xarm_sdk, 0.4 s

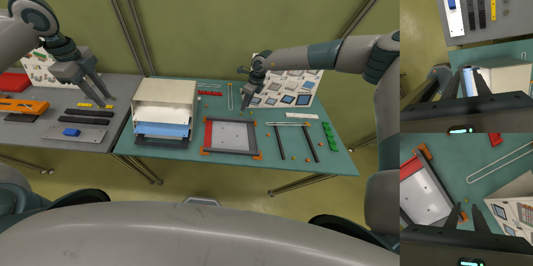R 684 -195 77, -1 0 -100, 81 -58 -1, 34. L 477 420 267, 0 0 -100, 100 0 0, 40. Base. Head 6 57. Camera 125 9 636, 54 5 -84, 10 -100 0
right.set_servo_cartesian([684.0, -194.8, 76.6, -179.7, 0.5, 54.2])
right.set_gripper_position(226)
left.set_servo_cartesian([477.4, 419.6, 266.7, 179.8, 0.1, 90.2])
left.set_gripper_position(263)
base.move(0.0, 0.0, 0.0)
head.move(5.7, 57.2)

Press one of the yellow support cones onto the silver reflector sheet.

right.set_servo_cartesian([682.7, -193.5, 54.2, -179.7, 0.2, 54.3])
left.set_servo_cartesian([476.9, 419.3, 266.9, 179.8, 0.1, 90.2])
head.move(5.5, 57.1)
